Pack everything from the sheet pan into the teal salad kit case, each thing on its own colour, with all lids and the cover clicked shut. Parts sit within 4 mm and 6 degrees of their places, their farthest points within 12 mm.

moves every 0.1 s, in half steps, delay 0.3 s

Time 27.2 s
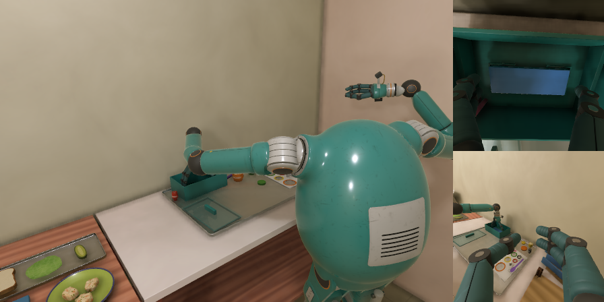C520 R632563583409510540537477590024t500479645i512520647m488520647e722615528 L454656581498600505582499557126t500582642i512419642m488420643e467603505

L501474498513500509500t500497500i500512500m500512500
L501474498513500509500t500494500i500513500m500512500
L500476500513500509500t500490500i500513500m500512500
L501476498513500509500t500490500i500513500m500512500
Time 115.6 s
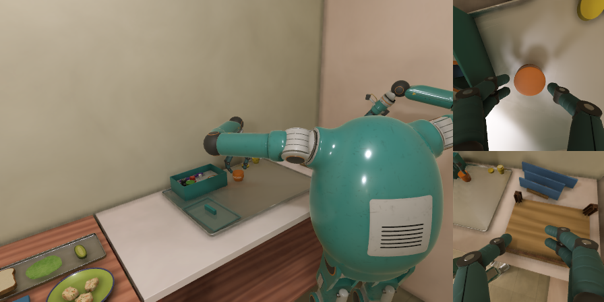C520 R657605603450576541563500578053t500464645i512534647m488535647e742578532 L504652597498600502594501534063t500541645i512461646m488461646e482593525

L502518501
L500520500
L500516500
hold
hold
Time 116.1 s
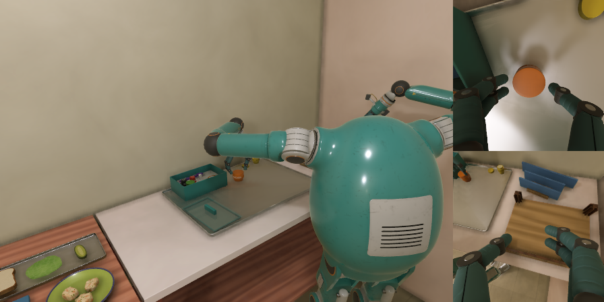C520 R657605603450576541563500578053t500464645i512534647m488535647e742578532 L504654598498600502594501534065t500542645i512460647m488460647e482594526

Lt500496500i500504500m500504500
Lt500488500i500512500m500512500
Lt500488500i500512500m500512500
Lt500497500i500502500m500502500
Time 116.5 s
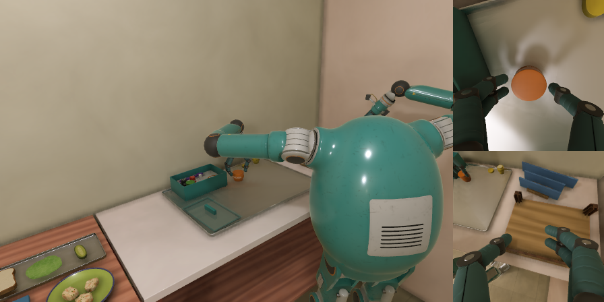C520 R657605603450576541563500578053t500464645i512534647m488535647e742578532 L504656598498600502594501534065t500541645i512460647m488460647e482595526

L500502500t500487497i500509498m500509498
Lt500475492i500518495m500518495
L500500500t500469489i500523493m500523493
L500490500t500471490i500523494
L500478500t500469490i500525494m500524494
L500468500
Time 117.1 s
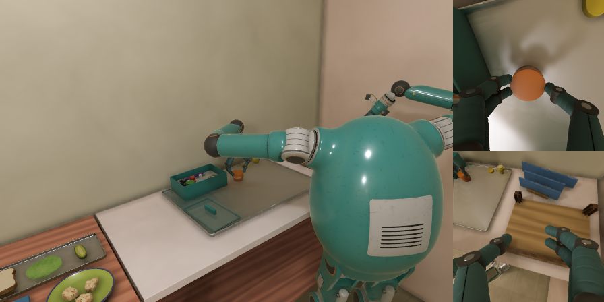C520 R657605603450576541563500578053t500464645i512534647m488535647e742578532 L504656598498600502594501534050t500534645i512467646m488467647e482595526

L500466500
L500478500
hold
L500500500
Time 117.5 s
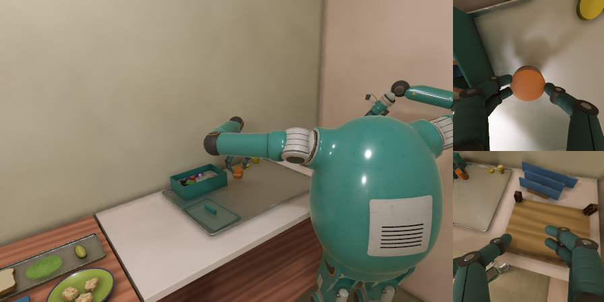C520 R657605603450576541563500578053t500464645i512534647m488535647e742578532 L504651598498600502594501534049t500533645i512467646m488467646e482593526

Lt500477491i500521494m500521494
Lt500521508i500486504m500487504
Lt500525510i500482506m500483506
hold
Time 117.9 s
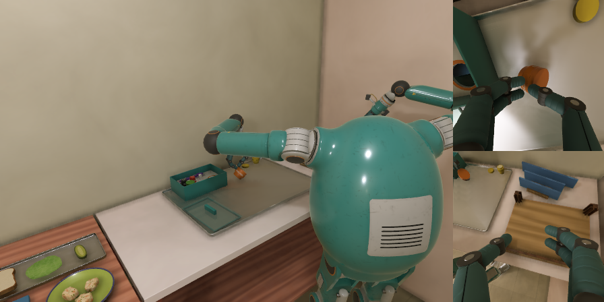C520 R657605603450576541563500578053t500464645i512534647m488535647e742578532 L504649598498600502594501534000t500505636i512489641m488488641e482592526

hold
hold
Lt500508500i500492500m500492500
Lt500515500i500485500m500485500
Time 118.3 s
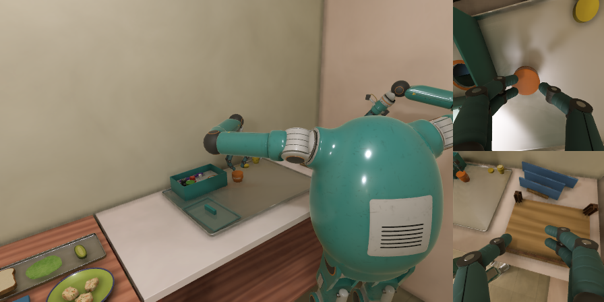C520 R657605603450576540563500578053t500464645i512534647m488535647e742578532 L504649598498600502594501534035t500527645i512474646m488475647e482592526

hold
hold
hold
hold
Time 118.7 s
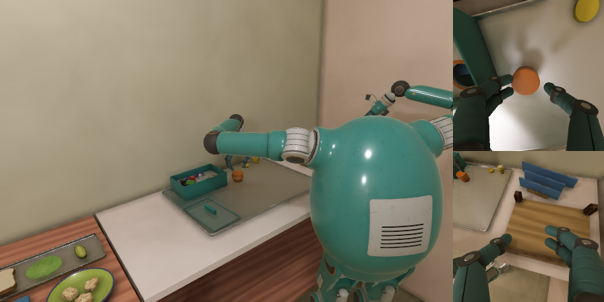C520 R657605603450576540563500578053t500464645i512534647m488535647e742578532 L504649598498600502594501534055t500537646i512465647m488465647e482592526

L500506496498500499500
L499516488497500496500
L497524487497500496500
L499526493
L501526498
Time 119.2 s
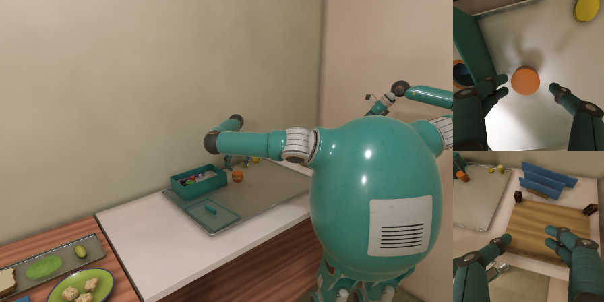C520 R657605603450576540563500578053t500464645i512534647m488535647e742578532 L504650597498600501594501534067t500543645i512459647m488459647e482592526

L500522500
L500514500
L500506500
hold
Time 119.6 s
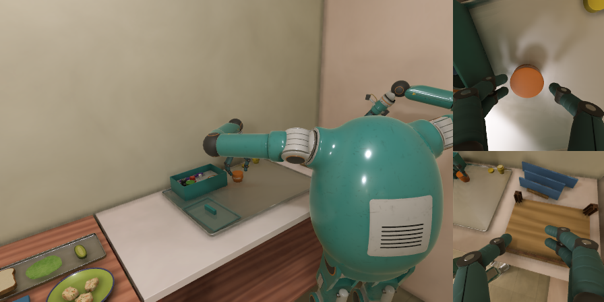C520 R657605603450576540563500578053t500464645i512534647m488535647e742578532 L504655595500600500594500534067t500543645i512459647m488459647e482594524

Lt500496500i500504500m500504500
Lt500488500i500512500m500512500
Lt500488500i500512500
Lt500496500i500503500m500503500
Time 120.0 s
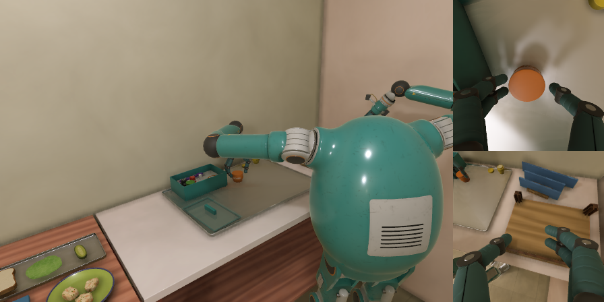C520 R657605603450576541563500578053t500464645i512534647m488535647e742578532 L504657595500600500594500534067t500543645i512459647m488459647e482595524

Lt500492499i500505499m500505499
Lt500480495i500514497m500513497
Lt500470490i500523494m500523494
Li500523494
Lt500470489i500527493m500526493
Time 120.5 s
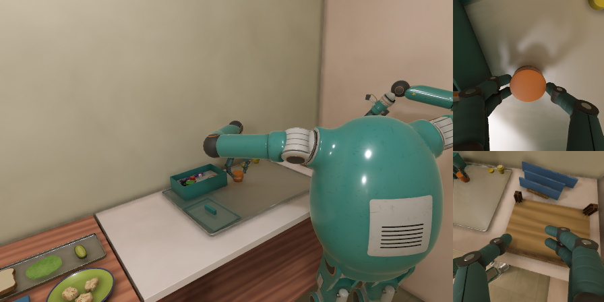C520 R657605603450576540563500578053t500464645i512534647m488535647e742578532 L504657595500600500594500534052t500535646i512466647m488466647e482595524

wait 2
L500496500
L500490500
L500482500
L500478500
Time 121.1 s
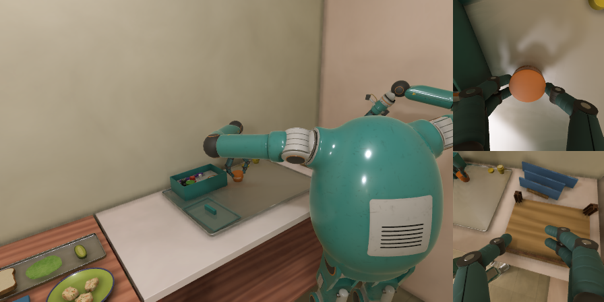C520 R657605603450576540563500578053t500464645i512534647m488535647e742578532 L504657595500600500594500534049t500532645i512466647m488467647e482595524

L500474500
L500474500
L500484500
L500494500
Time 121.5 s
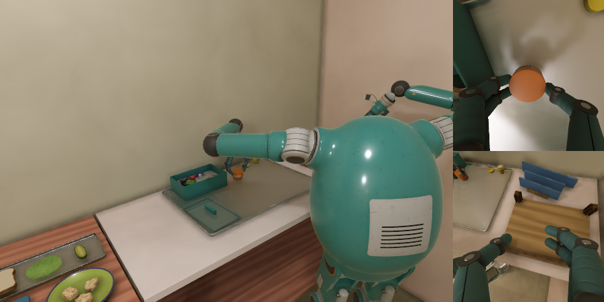C520 R657605603450576541563500578053t500464645i512534647m488535647e742578532 L504654596500600500594500534049t500532645i512466647m488467647e481593524

hold
hold
L500484500t500472491i500524494m500524494
L498468499t500476493i500521495m500521495
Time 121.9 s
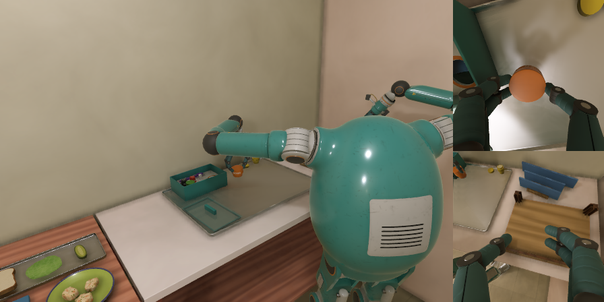C520 R657605603450576540563500578053t500464645i512534647m488535647e742578532 L504650596500600500594500534049t500532645i512466647m488467647e481592524

L488452496500508500500t500478494i500519496m500519496
L475446492500516500500t500480495m500517496
L455446486500522500500t500481495i500518496m500516496
L438452480500526500500t500482496i500517497m500515497
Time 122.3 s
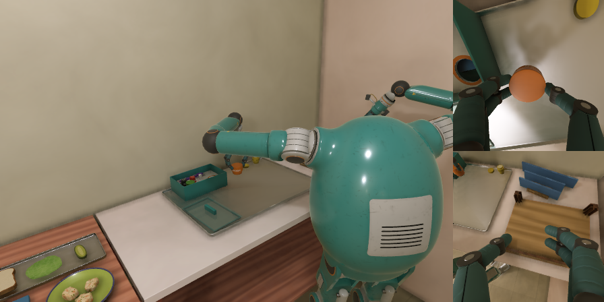C520 R657605603450576540563500578053t500464645i512534647m488535647e742578532 L503646595500600500594500533049t500533645i512466647m488467647e481590524

L424460477500528500500t500483496i500516497
L417472473499530502500m500514497
L423490474499528502500i500515497
L435508478502524501500t500483496
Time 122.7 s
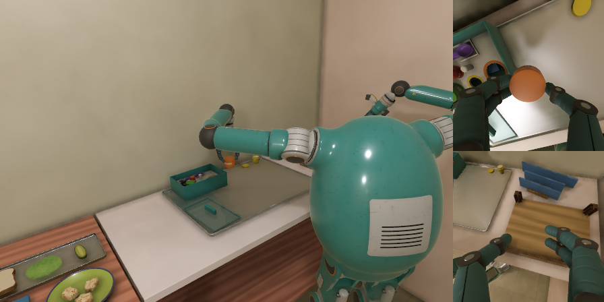C520 R657605603450576540563500578053t500464645i512534647m488535647e742578532 L493634592500600500599500516050t500533645i512466647m488467647e479584520

L452528484502520501500
L467542490499518502500t500484496m500513497
L483544494499514502500
L492536498502510501500
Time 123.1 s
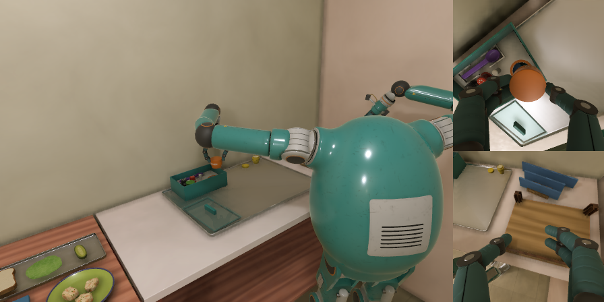C520 R657605603449576540563500578053t500464645i512534647m488535647e742578532 L477634587500600501600500497050t500533645i512466647m488467647e476580513

L498522499
hold
hold
hold
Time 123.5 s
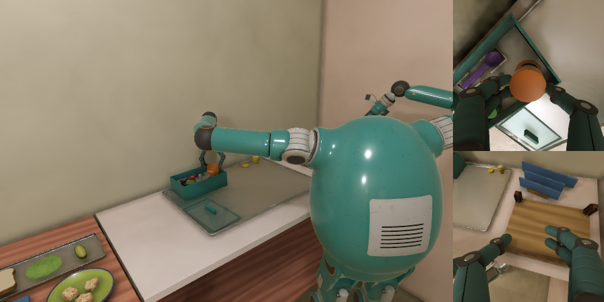C520 R657605603450576540563500578053t500464645i512534647m488535647e742578532 L474642586499600501599501487050t500534645i512466647m488467647e476582511

L500514500
L501530498
L501532498498502499500
L502526501
L502522501500500500500
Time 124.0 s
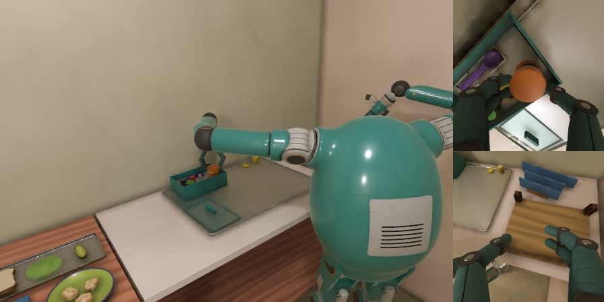C520 R657605603450576541563500578053t500464645i512534647m488535647e742578532 L474644586499600501599501487050t500534645i512466647m488467647e475583511

L501518498
L500510500
hold
L500500500
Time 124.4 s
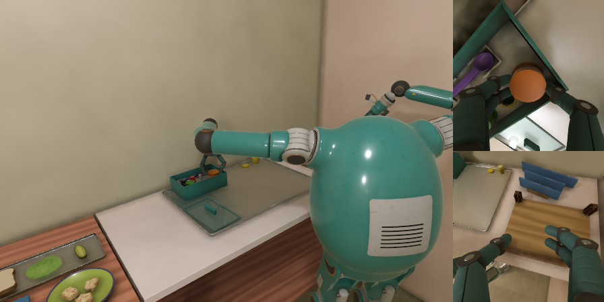C520 R657605603450576540563500578053t500464645i512534647m488535647e742578532 L474650586499600500599501487050t500534645i512466647m488467647e476585511

hold
Lt500488497i500511498m500510498
Lt500496500i500504500m500503500
Lt500501500i500499500m500499500
Lt500502500i500498500m500498500
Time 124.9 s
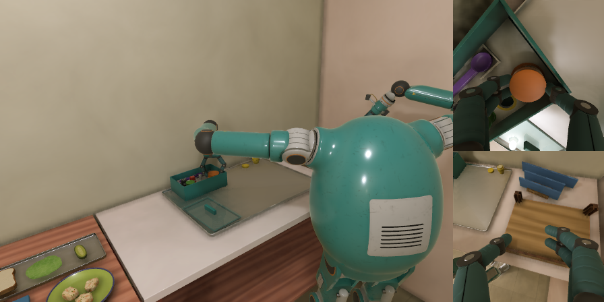C520 R657605603450576540563500578053t500464645i512534647m488535647e742578532 L474652586499600500599501487051t500534645i512466647m488467647e476586511

Lt500503500i500497500m500497500
Lt500503500i500496500m500496500
hold
Lt500502500i500498500
L500498500
L501486503
L505470512503500499500
L518458531512498499500
L529452553520494497500
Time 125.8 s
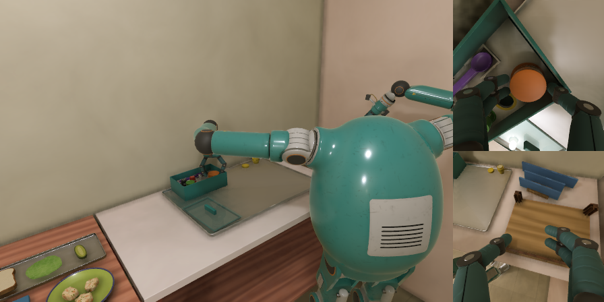C520 R657605603450576540563500578053t500464645i512534647m488535647e742578532 L474651585499600500599501487061t500539646i512461647m488462647e476586511

L543452569527494496500
L552456578529494497500
L562460577529494497500
L570464570530494498500
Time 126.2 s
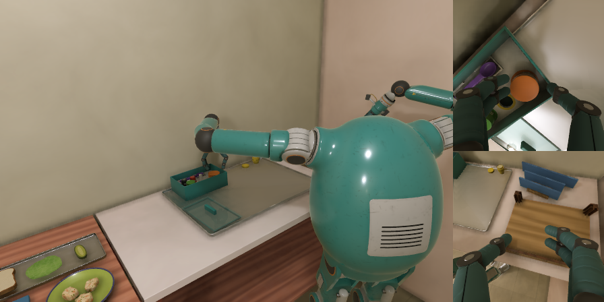C520 R657605603450576541563500578053t500464645i512534647m488535647e742578532 L477643592500600508599501489060t500539646i512461647m488462647e476584513

L580464554530494498500
L585464539529494497500
L593466525528494498500
L598468514530494499500
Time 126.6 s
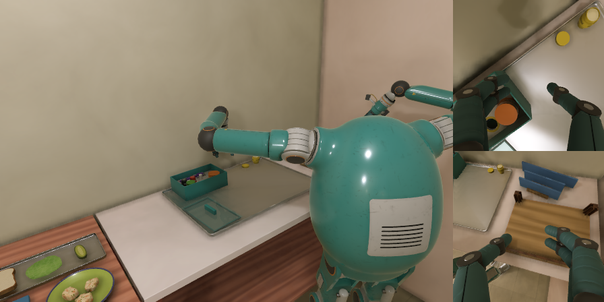C520 R657605603450576540563500578053t500464645i512534647m488535647e742578532 L490634609501595530600501493061t500539646i512461647m488462647e478585518

L598468505530494499500
L592470500526494498500
L572476501520496497500
L546486503514498498500
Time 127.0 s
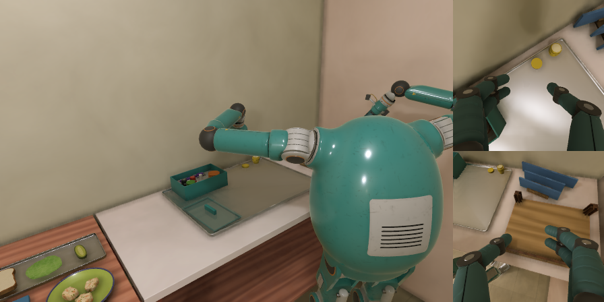C520 R657605603450576540563500578053t500464645i512534647m488535647e742578532 L511626616500587550600501498061t500539646i512461647m488462647e479586520

L521494504
hold
hold
hold
